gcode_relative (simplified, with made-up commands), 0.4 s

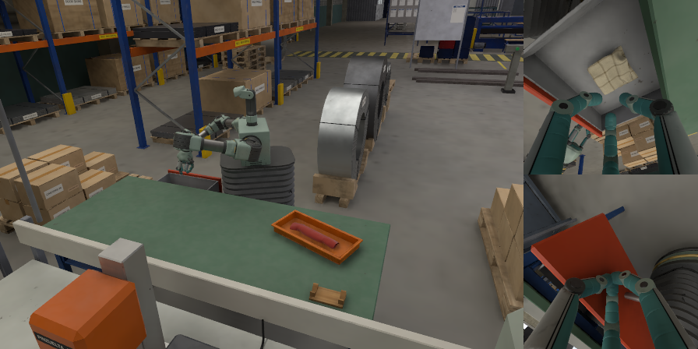R 528 -311 735, 31 56 -77, -94 8 -32, 0, tips 0 -4 144, 7 4 146, -3 5 146. L 460 -31 894, 21 -12 -97, 47 88 0, 30, tips 0 23 147, 20 -12 147, -20 -11 147. Base. Camera 120 2013 1814, -6 -90 -43, -100 9 -3

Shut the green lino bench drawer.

T1 G91 G1 X40.1 Y73.3 Z-0.1 A0.0 B0.0 C0.0 S37.3
T1 M100 (index) -1.5 -0.6 -0.5
T1 M100 (middle) 1.2 -0.6 0.3
